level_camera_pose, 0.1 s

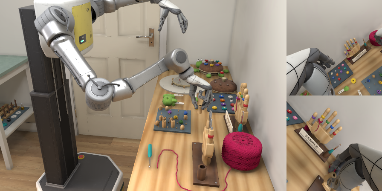R 244 546 1043, 1 98 -17, 100 -1 0, 11, tips 16 37 134, 26 64 136, 7 62 135, -11 46 60. L 141 292 1377, 0 100 0, -98 0 22, 104, tips 9 10 133, 25 -112 135, 6 -113 135, -11 -113 131. Base. Camera 731, 0 43 90, 100 0 0
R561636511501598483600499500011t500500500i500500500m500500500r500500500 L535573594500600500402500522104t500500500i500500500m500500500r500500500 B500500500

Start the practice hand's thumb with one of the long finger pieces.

R566634501502598482600498502000t500513496i498491497m500493497
